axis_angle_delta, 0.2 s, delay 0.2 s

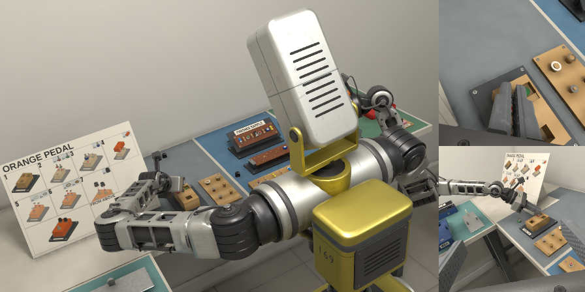R 339 -171 307, 49 84 -23, 86 -50 -3, 110. L 621 145 69, 57 -52 -64, -67 -74 0, 4. Base. Camera -596 510 982, 77 -34 -53, -48 -87 -14

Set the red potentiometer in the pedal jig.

right position: 0.0 0.0 0.0
left position: 0.0 0.0 -0.1; rotation: 0.64 0.77 0.00 0.1; gripper: 2.4
